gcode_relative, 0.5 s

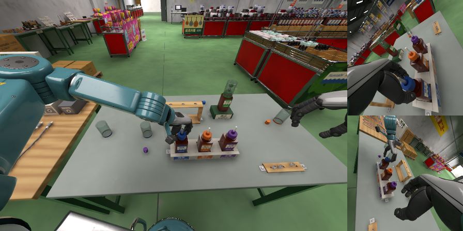R 437 -311 1093, 0 0 -100, 57 82 0, 44, tips 14 17 124, 24 76 125, 6 76 126. L 444 48 946, 0 0 -100, -78 62 0, 41, tips 15 -19 124, 23 -75 126, 6 -75 125. Base. Head 12 45. Camera 157 17 1341, 70 15 -70, 21 -98 0

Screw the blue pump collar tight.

T1 G91 G1 X0.0 Y0.0 Z0.0 A0.0 B0.0 C0.0 S44.6
T2 G91 G1 X0.0 Y-0.2 Z0.1 A-0.1 B0.1 C38.2 S41.2
